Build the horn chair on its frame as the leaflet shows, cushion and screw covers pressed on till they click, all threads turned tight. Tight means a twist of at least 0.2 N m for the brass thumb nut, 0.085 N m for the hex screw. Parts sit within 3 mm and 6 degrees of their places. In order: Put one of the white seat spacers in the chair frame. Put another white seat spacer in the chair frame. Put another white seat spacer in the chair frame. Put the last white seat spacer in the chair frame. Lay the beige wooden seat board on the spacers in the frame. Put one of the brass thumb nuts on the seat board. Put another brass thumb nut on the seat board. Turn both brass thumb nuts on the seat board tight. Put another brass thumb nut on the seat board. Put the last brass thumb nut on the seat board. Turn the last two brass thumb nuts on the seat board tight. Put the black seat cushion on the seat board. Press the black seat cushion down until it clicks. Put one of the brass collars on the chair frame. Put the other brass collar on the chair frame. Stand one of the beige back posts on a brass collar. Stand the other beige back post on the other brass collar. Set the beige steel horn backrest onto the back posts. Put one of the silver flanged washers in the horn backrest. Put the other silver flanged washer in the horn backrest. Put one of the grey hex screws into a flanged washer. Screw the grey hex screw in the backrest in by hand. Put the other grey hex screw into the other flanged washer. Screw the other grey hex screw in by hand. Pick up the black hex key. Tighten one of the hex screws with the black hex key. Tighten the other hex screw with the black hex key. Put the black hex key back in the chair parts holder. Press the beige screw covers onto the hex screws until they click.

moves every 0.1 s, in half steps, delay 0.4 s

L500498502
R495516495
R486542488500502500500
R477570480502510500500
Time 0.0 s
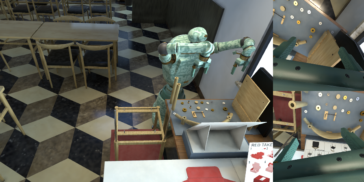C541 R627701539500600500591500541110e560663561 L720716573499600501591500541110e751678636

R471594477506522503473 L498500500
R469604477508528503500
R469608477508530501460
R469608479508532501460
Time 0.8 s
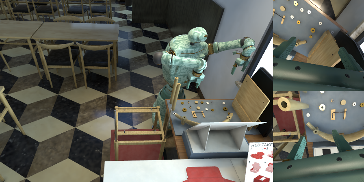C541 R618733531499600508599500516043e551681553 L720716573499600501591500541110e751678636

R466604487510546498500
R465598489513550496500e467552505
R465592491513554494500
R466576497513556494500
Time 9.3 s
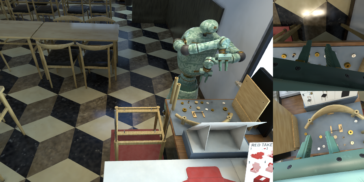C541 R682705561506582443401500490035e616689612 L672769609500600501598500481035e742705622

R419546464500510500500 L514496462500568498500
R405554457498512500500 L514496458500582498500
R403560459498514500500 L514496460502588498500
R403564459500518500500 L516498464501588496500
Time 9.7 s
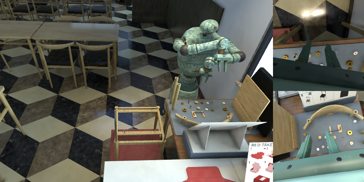C541 R677708558505582443400500492035e611692611 L673769606500600502593500464035e743707622

R403568459500522500500 L513500466501588496500e488534498
R407572462498524502500 L513500468501588494500e488534500
R409576462498528502500 L513504470499588494500
R412580465498532500500 L511504469499588494500
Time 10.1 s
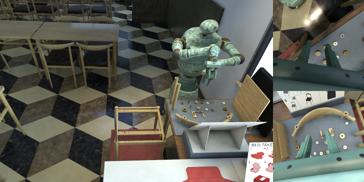C541 R656721549499581442400500503035e596703611 L677768597503600502554500416035e743714622

R418586467498534500500 L513506470497588491500
R422590470500536502500 L513510468496588489500
R427596473500538502500 L513514468494588489500
R435600476498538502500 L511516465490588486500e493546507
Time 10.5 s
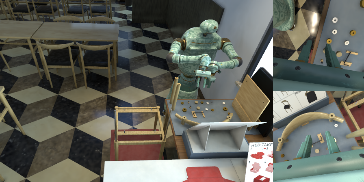C541 R636738541487581443403500523035e587713614 L679769590507600500490500400035e740721622

R444606482498538502500 L512524463484586485500
R452610485498536500500 L512536459478582485500
R465614489498530500500 L512558457470570483500
R477612494498522502500 L510576459466554485500
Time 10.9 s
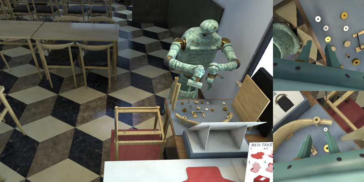C541 R620759534471581449413500549035e586722614 L682772582511599489431500428035e738728623

R488592498 L506574473475532492500
R496568499 L504560488488512498500
R500536500 L500534498
R502510500500500498500
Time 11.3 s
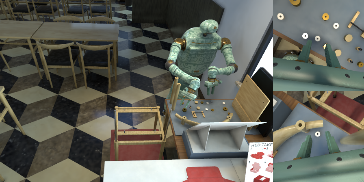C541 R611783532459580456427500568035e591732614 L684784573511593465404501472035e741743628

R502498500
hold
hold
hold
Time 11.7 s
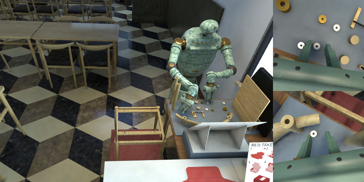C541 R610793531459580456427500569035e593737615 L685793572510591460403500477035e742748630

R500498502 L500498502
R502496502
L500498502
R500498502
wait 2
R496514483 L500520500
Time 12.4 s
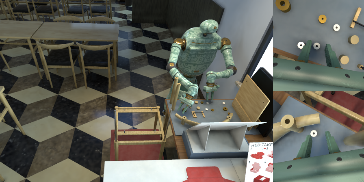C541 R611793531459580456427500569035e593736615 L685793572509591460403500477035e742748630

R493528465 L500540500
R495534465 L500544502
R498532473 L500536502
R498530486 L500530502
R499526496498500502500 L500524502
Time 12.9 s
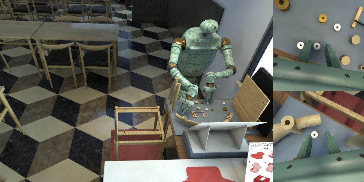C541 R610796528459580457427500569035e598737614 L685797572510591460403500477035e742750631

R500516500 L500514500
R502506500500500500465 L500504502500500500465
hold
hold
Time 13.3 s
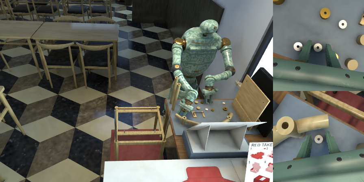C541 R609803524459580457428500569035e606740613 L685804572510591460403500477035e741752632

R500498502
R500492502 L500494500
R501466504 L500472500
R507436507500498500500 L502444500
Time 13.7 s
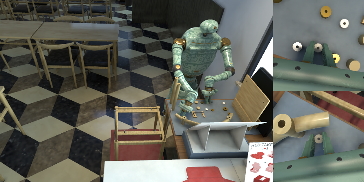C541 R610804524459580457428500569020e607740613 L685805572510591460403500477020e741753632

R525414524500486500500e435464504 L509418495
R544404543500476500500e420460510 L516404488500498500500
R556404559500470500500 L523396481500496500500
R562410562502468498500 L530398478500494500500
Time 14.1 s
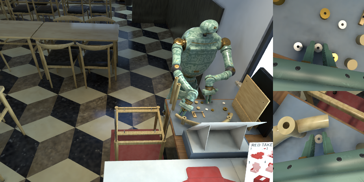C541 R610797525459580456427500568020e602738613 L685799572509591460403500477020e742751631

R565412564502468498500 L534400473500494498500
R567414567502470500500 L539404471500494498500
R567414567502472500500 L539404467500492500500
R567416567502474500500 L541404468500490500500
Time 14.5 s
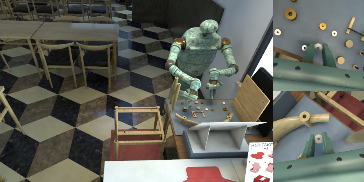C541 R621777535469579448414501551020e587730615 L689778568510591460403499475020e745741627

R569418569502476500500 L541406468500492500500
R568418571502478500500 L544406466498492500500
R568418571502480500500 L546408464498492500500
R568418573502480500500 L546408464500494500500
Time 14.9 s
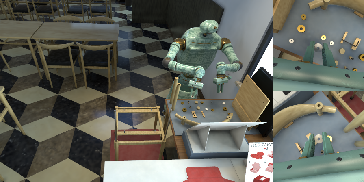C541 R635759550481580442405500532020e583723616 L698757561513591461405500469020e746727624

R568420573502484500500 L544410464500494500500
R566422571502486500500 L542414466498494500500
R556436559502490500500 L534432473
R540454542500492498500 L525452482498498498500
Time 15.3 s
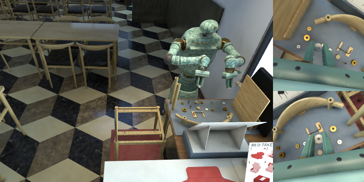C541 R650741565490580440401500516020e586712614 L708737553514591462407500464020e746714622

R521474523 L512474490
hold
R502498502
hold
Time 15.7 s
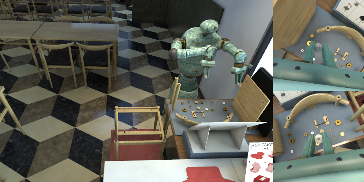C541 R661728577495580440400500508020e593698613 L715722547516591462408500461020e741703623

hold
hold
B500499500
B501495499
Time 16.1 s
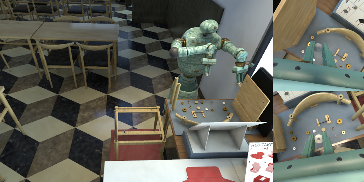C541 R662727578496580440400500508020e594697613 L715721546516591462408500461020e741702623

B502489498
B503483498
B503478497
L500498502 B504472496
B506466496
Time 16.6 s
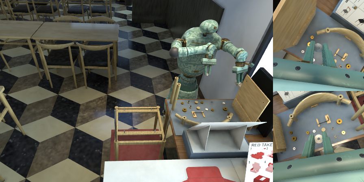C541 R661726577495580440400500508020e591697612 L714721546516591462408500461020e738702622

B507461496
B507457495
B507452494
B508447493
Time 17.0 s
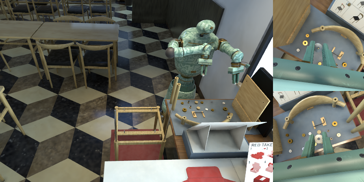C541 R649726575495580440400500509020e578697610 L702721542516591462407500462020e726702618

B509443492
B510440492
B510436492
B510434492
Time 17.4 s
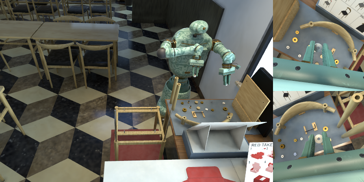C541 R628726570494580440401500511020e556697606 L680721537515591462407500464020e704702612

B511432492
B511429491
B511429491
B512428491
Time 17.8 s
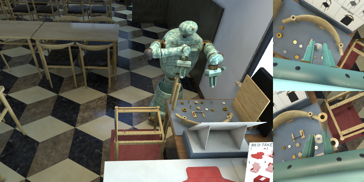C541 R598727563493580440401500513020e527697602 L649721529514591461406500466020e675702604

B512427491
B511427490
B511428490
B511429491
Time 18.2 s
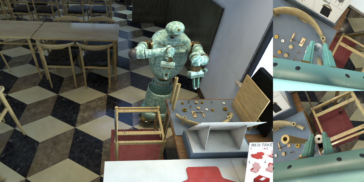C541 R564727557491580440401501516020e494697597 L614721522513591461405500469020e641702595

B511430491
B511431492
B510435492
B510438492
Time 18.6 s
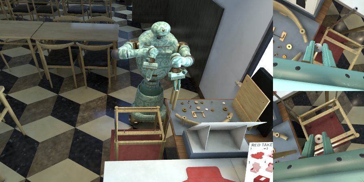C541 R528727552489580441402501518020e460697594 L578721515512591461404500471020e607702588

B510441493
B509444493
B508448493
B508453494
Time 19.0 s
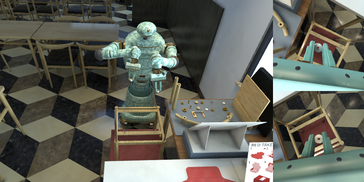C541 R495727548488580441402501521020e429697592 L544721510511591460404501474020e576702582

B507458495
B506462495
B505468496
B504473497
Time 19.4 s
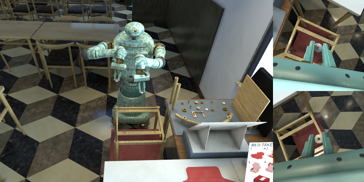C541 R469727545487580441403501523020e404697591 L517721506511591460403501476020e551702577

B503478497
B503485498
B502491499
hold
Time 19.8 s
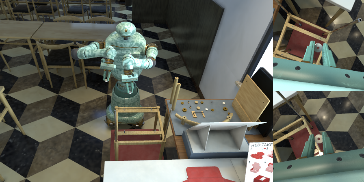C541 R451727544486580441403501524020e388697590 L499721504510591460403501477020e535702575

hold
hold
hold
hold
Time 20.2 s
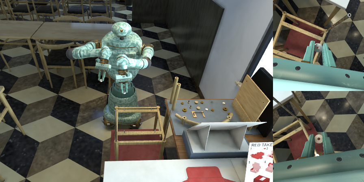C541 R445727543486580441403501525020e384697590 L492721503510591460403501477020e530702574

R530486513500494500500 L522522501
R563476524500484500500 L549546499
R596484533500470500500 L571570497
R611506539500454500500 L579582498
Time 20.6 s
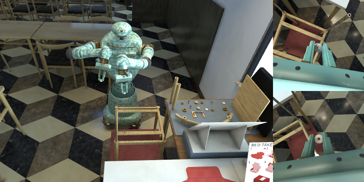C541 R445727543485580441403500525020e384697590 L492721503510591460403500477020e530702574

R606542538500442500500e543572470 L583588498500498500500
R590574532500438500500e528616474 L583588498
R569598525500440500500e518644487 L581590496500498500500
R554612520498444500500e503652505 L581590496502496500500
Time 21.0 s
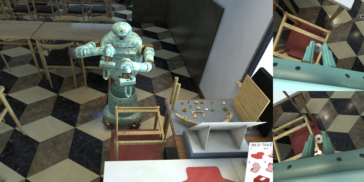C541 R460724549495580440400500508020e394696586 L504733503510591460403500477020e546714573

R540620516498452498500e494646523 L579590498
R530622515498458498500e488632537 L577592499500496500500
R523624511498464500500e485618544 L577594499498494500500
R515626508498470500500e485600548 L575596497498494500500
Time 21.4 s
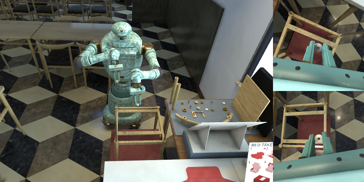C541 R479741555521580444406500465020e398723583 L522753502510591460403500476020e561728577

R511626508500478500500e484586550 L571598497500492500500
R507626507500484500500 L567600498500492500500
R503620505498490500500 L557596500498492500500
R499610504 L542590500498492500500
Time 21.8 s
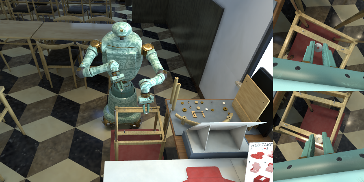C541 R485767557537580453421500439020e396748591 L539773501511591460404500472020e571739584

R498580502 L524568500
R496550501 L508542499500498500500
R496532501 L500524500
R498522502 L498518502
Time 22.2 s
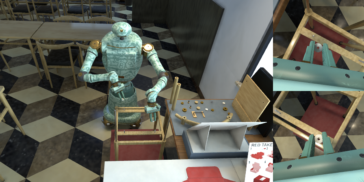C541 R487793558542580457428500431020e395761601 L552795500514591461406500467020e573746588

L500510502
R500502502
R500500502
hold
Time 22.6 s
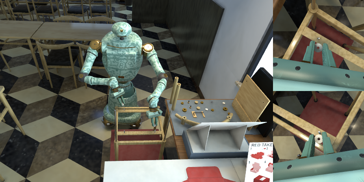C541 R487804558542580456428500431020e395764603 L554804500515591461406500465020e572748589

hold
hold
R502500498 L500498498
R505500497 L503500494
R507500493 L503502492
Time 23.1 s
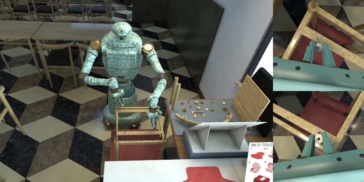C541 R487805558542580456428500431020e395765603 L554805500515591461406500465020e572749589

R507500493 L503502490
R507500493 L501500490
R507500493 L503500490
R507502493 L503502490
R507502493 L503502490
